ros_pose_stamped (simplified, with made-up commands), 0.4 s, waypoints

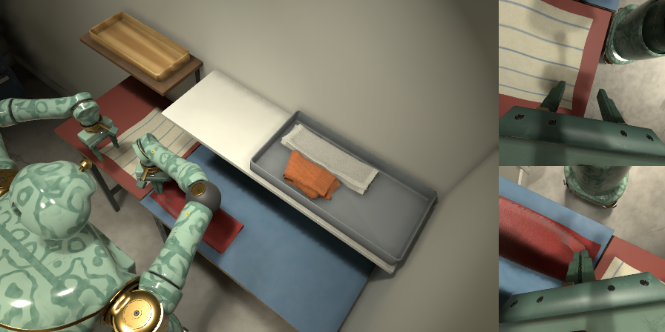R 430 97 828, -10 -11 -99, -59 80 -3, 3. L 414 318 881, -2 -16 -99, -100 2 1, 60. Base. Camera 96 -479 1960, 45 29 -84, 60 -80 5
right_pose: {position: {x: 0.4304, y: 0.0970, z: 0.8284}, orientation: {x: 0.311, y: -0.947, z: 0.038, w: 0.067}}
right_gripper: {position: 0.0026}
left_pose: {position: {x: 0.4143, y: 0.3176, z: 0.8806}, orientation: {x: 0.700, y: -0.710, z: 0.050, w: 0.060}}
left_gripper: {position: 0.0600}
base: {forward: 0.0000, left: 0.0000, turn_left: 0.000}

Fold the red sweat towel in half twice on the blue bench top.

right_pose: {position: {x: 0.4351, y: 0.0996, z: 0.8244}, orientation: {x: 0.298, y: -0.952, z: 0.022, w: 0.073}}
right_gripper: {position: 0.0000}
left_pose: {position: {x: 0.4143, y: 0.3176, z: 0.8805}, orientation: {x: 0.700, y: -0.710, z: 0.050, w: 0.060}}
